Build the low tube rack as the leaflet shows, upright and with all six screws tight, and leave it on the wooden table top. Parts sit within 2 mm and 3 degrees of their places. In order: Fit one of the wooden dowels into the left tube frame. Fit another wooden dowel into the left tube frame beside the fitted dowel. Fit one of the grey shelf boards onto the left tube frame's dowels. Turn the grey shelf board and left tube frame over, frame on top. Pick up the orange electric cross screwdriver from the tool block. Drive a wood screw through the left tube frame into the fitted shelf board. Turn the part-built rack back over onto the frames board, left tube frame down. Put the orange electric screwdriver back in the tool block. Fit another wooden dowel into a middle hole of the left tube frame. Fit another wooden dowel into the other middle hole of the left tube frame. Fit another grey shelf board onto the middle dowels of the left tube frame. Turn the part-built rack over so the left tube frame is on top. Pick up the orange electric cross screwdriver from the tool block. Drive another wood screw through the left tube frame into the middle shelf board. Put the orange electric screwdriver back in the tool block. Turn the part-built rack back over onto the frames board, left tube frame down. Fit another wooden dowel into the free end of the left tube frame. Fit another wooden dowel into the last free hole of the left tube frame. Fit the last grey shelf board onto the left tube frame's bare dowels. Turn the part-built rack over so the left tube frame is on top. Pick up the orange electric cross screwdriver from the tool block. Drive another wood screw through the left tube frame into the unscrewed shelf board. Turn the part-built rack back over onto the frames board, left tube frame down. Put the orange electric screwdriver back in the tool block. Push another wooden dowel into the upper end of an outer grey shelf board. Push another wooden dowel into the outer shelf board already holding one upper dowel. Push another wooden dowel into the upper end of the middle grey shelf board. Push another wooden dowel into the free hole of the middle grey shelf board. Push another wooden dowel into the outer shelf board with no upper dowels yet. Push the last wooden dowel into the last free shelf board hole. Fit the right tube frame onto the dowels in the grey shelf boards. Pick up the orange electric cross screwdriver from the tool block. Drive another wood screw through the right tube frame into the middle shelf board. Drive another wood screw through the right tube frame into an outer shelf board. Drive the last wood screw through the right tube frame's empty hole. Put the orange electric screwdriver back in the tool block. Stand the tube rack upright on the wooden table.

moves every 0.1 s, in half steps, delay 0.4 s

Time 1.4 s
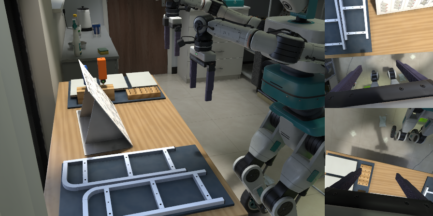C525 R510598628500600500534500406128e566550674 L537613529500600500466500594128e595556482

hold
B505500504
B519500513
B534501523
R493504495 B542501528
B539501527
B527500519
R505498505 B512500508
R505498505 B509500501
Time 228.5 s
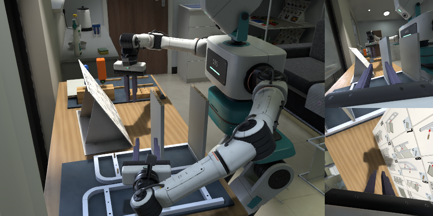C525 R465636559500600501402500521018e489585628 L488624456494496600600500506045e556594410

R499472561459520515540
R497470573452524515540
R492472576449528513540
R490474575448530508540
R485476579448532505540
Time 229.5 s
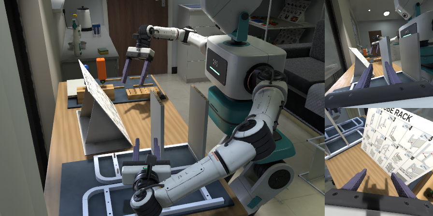C525 R462625588473579444416510554098e533587671 L488624456494496600600500506045e556594410

R459492586451534491500
R453494587451536491500
R449498586451538489500
R445504585454538487500
R441508585454538485500
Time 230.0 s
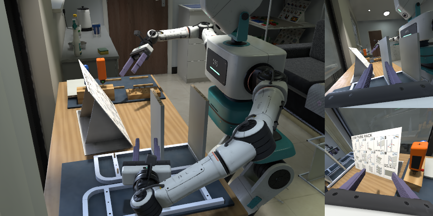C525 R453621612454548425439544566098e557582676 L488624456494496600600500506045e556594410

R436514584454538485500
R430520582456540486500
R426526580458542486500
R422532577458544484500
R417542574460546484500
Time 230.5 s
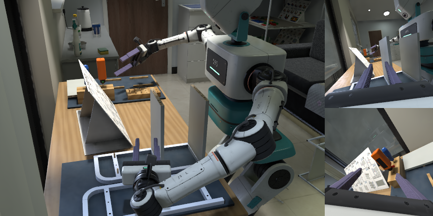C525 R438621636432522430469578554128e557585676 L488624456494496600600500506045e556594410

R414548569462546485500
R415552563466546484500e434512482
R423552555470544484500e437508480
R442544540478534488500e449508480
R461530523487522492500e466508486
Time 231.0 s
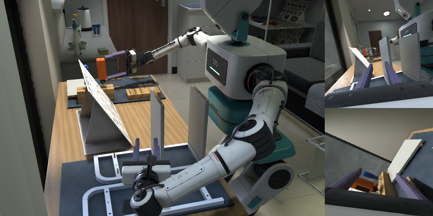C525 R417631658411509456498597525128e544589675 L488624456494497600600500506045e556594410

R480516508495512495500
R494504501
hold
hold
hold
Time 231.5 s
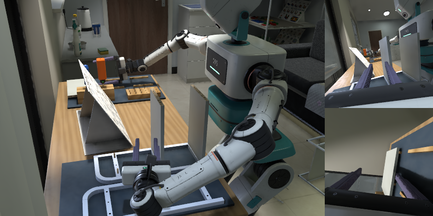C525 R401642669403513482513599503128e529592669 L488624456494496600600500506045e556594411

hold
hold
R500498498
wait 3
R496500501
R494502501500502502500
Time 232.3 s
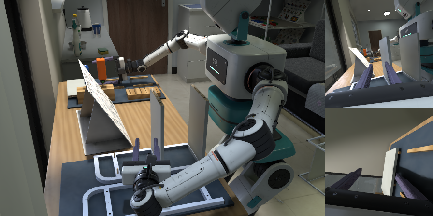C525 R401642669402514483513599503128e529592669 L488624456494496600600500506045e556594411

R492504500
R490504500498502500500
R492504500
R496504499
R500506500
R500508500
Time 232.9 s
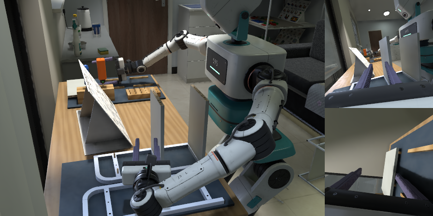C525 R400642669402513484512599502128e527592669 L488624456494496600600500506045e556594411

R500508500
R500508500
R500506500
R500506500
R500508500
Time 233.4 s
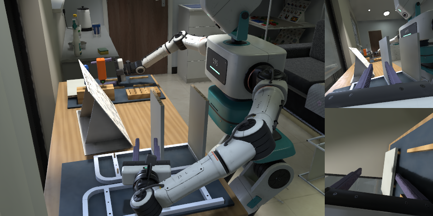C525 R398644669402513484513599501128e526593668 L488624456494496600600500506045e556594411

R500510500
R500502500500500500500
hold
R498502500
hold
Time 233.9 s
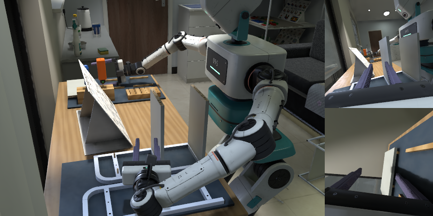C525 R399645669402512484512599501127e525594667 L488624456494496600600500506045e556594411

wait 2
R490502498
R482502497
R478504496
R476504496500500500500
R474502495
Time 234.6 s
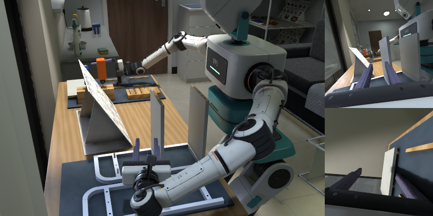C525 R399645669402513484513599501127e525594667 L488624456494496600600500506045e556594411

R472502495
R471502494
R471502493
R473502493
R472502495
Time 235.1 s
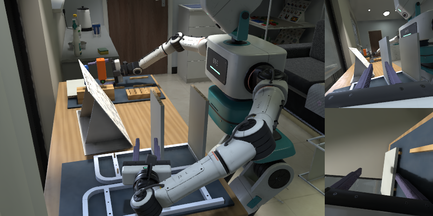C525 R394645669402513485513599502127e521595665 L488624456494496600600500506045e556594411

R472504495
R474502495
R474502495
R477502494
hold
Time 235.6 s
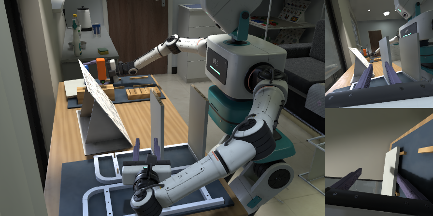C525 R387645668402514484513599502127e515597660 L488624456494496600600500506045e556594411

hold
R496502499
hold
hold
hold
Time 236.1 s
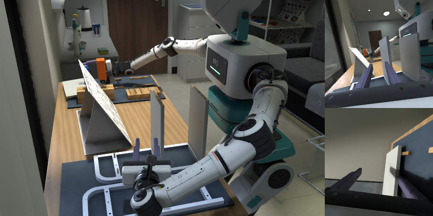C525 R382645667402514484513599502127e510599656 L488624456494496600600500506045e556594411

R498502500500500502460 L498500500500500500505
R498502500500500502460
R498502500500500502460
hold
R496500499500500502460
R500498502500500500460
R502498502500500500460 L502500500
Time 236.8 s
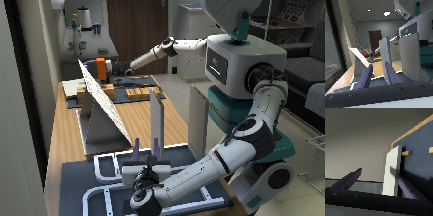C525 R382645667402513484513599502127e510599656 L488624456494496600600500506050e556594411

R502498502500500500460
R502498502500500500460
R500498500500500500460
R500498500500500502460
R500498500500500502460
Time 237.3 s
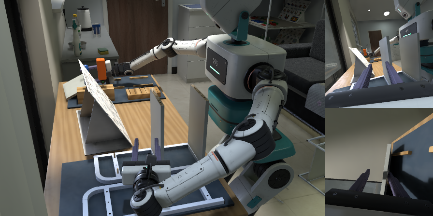C525 R381645666402513484513599502056e509599656 L488624456494496600600500506050e556594411

R500498500500500500490
R498490500498500502494
R502496500498500500494 L498496500
R504490503500500502487 L497482495501496496500
R503480505500500502500 L494464491501492494500
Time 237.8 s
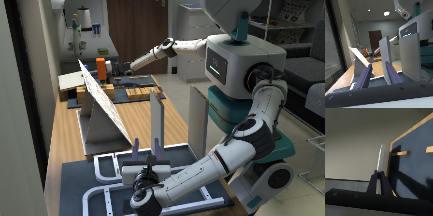C525 R381645666402513484513599502011e509600656 L488624457494496600600500506050e556594411

R507466507 L489438482501488492500
R512452510493498503500 L480418474502486490500
R520430512484494509500 L473408469501484492500
R529410509475488516500e526472523 L465406469500484498500
R538392503464482520500 L453406477498488502500
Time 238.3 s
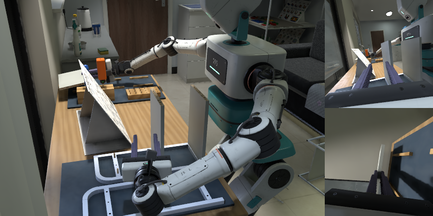C525 R382643667402514484514599502011e510598657 L487618455490496599599497510050e559592409

R546384492459476521500 L445412488495490503500
R553382479459470521500 L443420498495492507500e466466516
R558384464462466519500 L449430503495494507500
R561392446468462516500 L463450503497496506500
R562402430475460516500 L479470502499498506500
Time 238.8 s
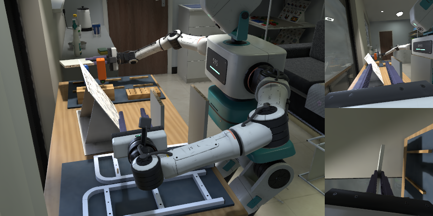C525 R390620669404498472504598481011e518591663 L477593448477498597597494523050e563583408

R563412416480460510500 L492486500499498504500
R564426406485458505500
R564438398490458500500
R559448389494460497500
R556458384497460493500
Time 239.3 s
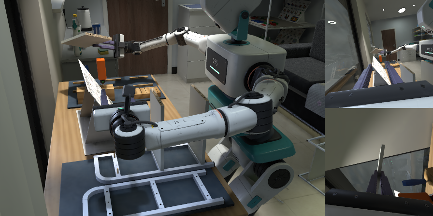C525 R406592656421474445503589454011e527587669 L467578448473500596596500527050e554577412

R554466384500462490500
R553474382503464486500
R549478379505466485500
R547484379505466483500
R545490380506468479500e478480490 Le500500502
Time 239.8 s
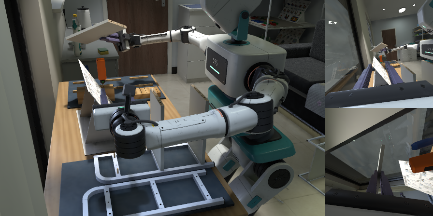C525 R423578626445474421525585454011e534586672 L467578448473500596596500527050e554577412

R543494380506470477500
R541494378509472475500
R539500379509474473500
R537500381507474473500
R535504380509476473500e446462463
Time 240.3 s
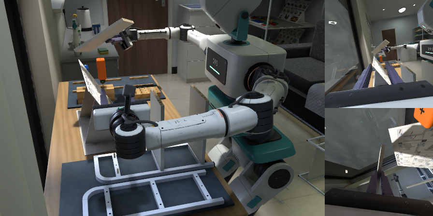C525 R436574594469487406552581472011e532583671 L467579448473500596596500527050e554577412

R533506380509478471500e445458457
R530506382510480469500e443458449
R526508383510482469500e440460440
R522508382510484469500e440462430
R520510382510486467500
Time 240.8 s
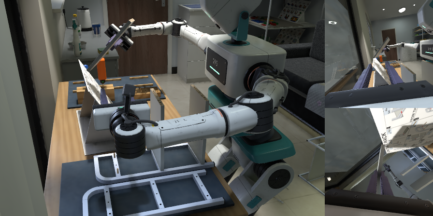C525 R446575560492502400576565495011e520575663 L467578448473500596596500527050e554577412

R518512381512488468500
R516512381512488470500
R512512380510490469500
R508512381510492467500e457484390
R505514387512494470500 L500500500
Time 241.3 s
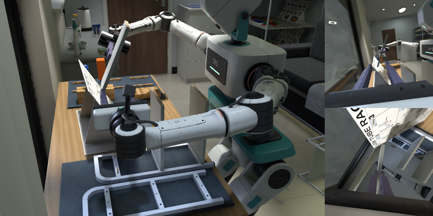C525 R453578526511514402591538515011e503564645 L467578448473500596596500527050e555577412

R504514401511498476500
R501510429507500483500
R498504457502500488500
R497498483
R498498498
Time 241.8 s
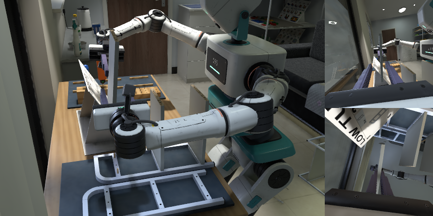C525 R456582494525522406596508527011e490558615 L467578448473500596596500527050e554576412

hold
hold
hold
R500498500
R500498502
